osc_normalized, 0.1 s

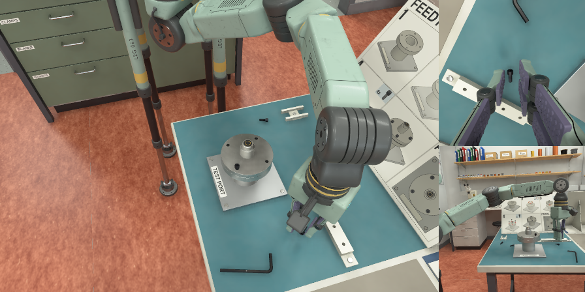R 823 161 53, -1 -3 -100, -78 -63 3, 18. Base. Camera 1042 -27 591, -62 11 -78, 19 98 -2

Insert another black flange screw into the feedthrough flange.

[0.001, 0.000, -0.015, 0.000, 0.000, 0.000, 0.70, 0.000, 0.000, 0.000]
